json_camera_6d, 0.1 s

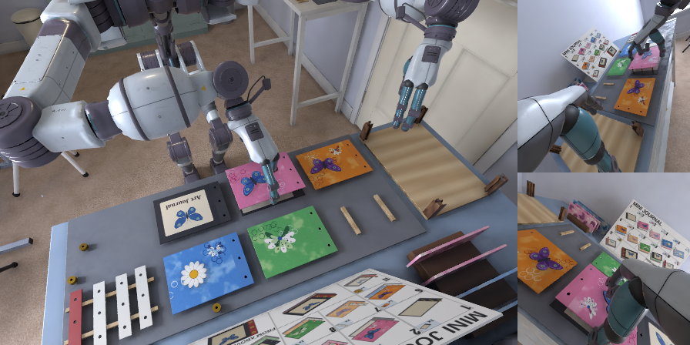R 12 3 749, 4 64 77, 46 67 -58, 77, tips 22 0 153, 30 52 80, 5 143 153. L 390 -181 760, 3 60 80, 34 -76 56, 119, tips 22 14 152, 30 -130 154, 6 -130 154. Base. Camera 1449, -3 -60 -80
{"right": {"position": [0.012, 0.003, 0.749], "rotation": [0.885, -0.379, 0.270, 0.463, 0.670, -0.580], "gripper": 0.077, "thumb": [0.022, 0.000, 0.153], "index": [0.030, 0.052, 0.080], "middle": [0.005, 0.143, 0.153]}, "left": {"position": [0.390, -0.181, 0.760], "rotation": [-0.941, -0.256, 0.222, 0.338, -0.759, 0.557], "gripper": 0.119, "thumb": [0.022, 0.014, 0.152], "index": [0.030, -0.130, 0.154], "middle": [0.006, -0.130, 0.154]}, "base": [0.000, 0.000, 0.000]}

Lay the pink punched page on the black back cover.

{"right": {"position": [0.015, 0.004, 0.752], "rotation": [0.885, -0.379, 0.270, 0.464, 0.670, -0.580], "gripper": 0.062, "thumb": [0.020, 0.017, 0.154], "index": [0.030, 0.052, 0.080], "middle": [0.006, 0.125, 0.156]}, "left": {"position": [0.390, -0.181, 0.760], "rotation": [-0.941, -0.256, 0.222, 0.338, -0.758, 0.557], "gripper": 0.119, "thumb": [0.022, 0.014, 0.152], "index": [0.030, -0.130, 0.154], "middle": [0.006, -0.130, 0.154]}, "base": [0.000, 0.000, 0.000]}
